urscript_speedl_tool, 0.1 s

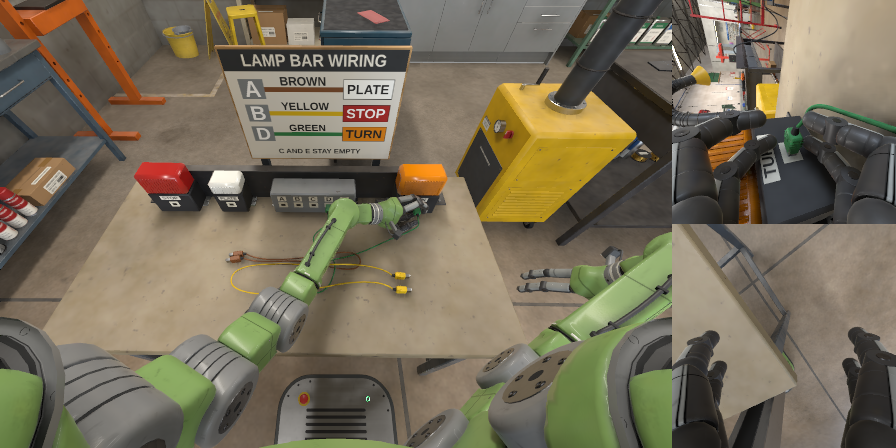R 510 592 209, -2 99 11, 84 8 -54, 126, tips 18 -74 147, 18 74 147, -18 74 147, -18 -74 147. L 251 622 487, 91 31 27, -29 95 -11, 32, tips 18 24 131, 18 -24 131, -18 -15 147, -18 29 147. Base. Head 0 54. Camera 1500, 0 81 58, 100 0 0

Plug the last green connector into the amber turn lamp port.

speedl(in_tool([0.000, 0.000, 0.000, 0.00, 0.00, 0.00]), a=5) # right
rq_move(0) # right
set_thumb([0.000, 0.000, 0.000]) # right
set_index([0.000, 0.000, 0.000]) # right
set_middle([0.000, 0.000, 0.000]) # right
set_ring([0.000, 0.000, 0.000]) # right
speedl(in_tool([0.032, 0.007, -0.001, -0.18, -0.10, 0.16]), a=5) # left
rq_move(190) # left
set_thumb([0.000, 0.000, 0.000]) # left
set_index([0.000, 0.000, 0.000]) # left
set_middle([0.000, 0.000, 0.000]) # left
set_ring([0.000, 0.000, 0.000]) # left
set_base([0.000, 0.000, 0.00])
set_head([0.00, 0.00])
